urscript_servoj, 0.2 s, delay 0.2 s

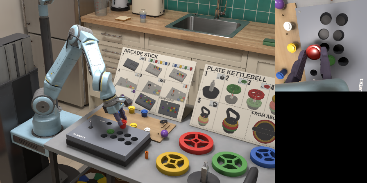R joints 143 -29 113 105 36 60 105, 578 -76 108, 42 6 -91, 12 -99 0, 33. Torso joints 322. Camera 1314 -1195 912, -45 77 -44, 86 51 1
servoj([2.4942, -0.4991, 1.9725, 1.8265, 0.6300, 1.0431, 1.8313])
rq_move(140)
set_torso([0.322])

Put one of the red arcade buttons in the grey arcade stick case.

servoj([2.5443, -0.5096, 1.9794, 1.8363, 0.6533, 1.0343, 1.8085])
rq_move(170)
